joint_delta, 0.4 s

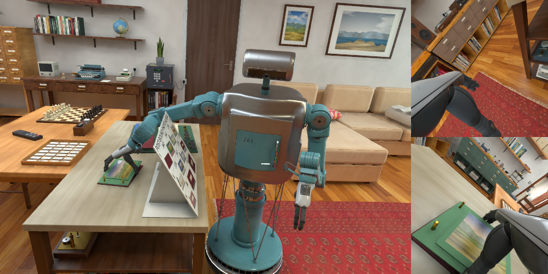R joints -11 67 22 118 32 -99 92, 389 -564 813, 0 0 -100, 19 -98 0, 96, tips 16 -22 117, 21 117 117, 4 115 121. L joints 6 11 -13 144 1 -108 17, 368 195 760, -17 0 -99, -99 0 17, 96, tips 15 12 123, 21 -106 124, 4 -106 125. Torso joints 199. Base. Camera 1284 28 1388, -91 -22 -36, -26 96 6

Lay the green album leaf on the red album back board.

R502502503486501509490500t498502501i500497502m500497501 B500500500
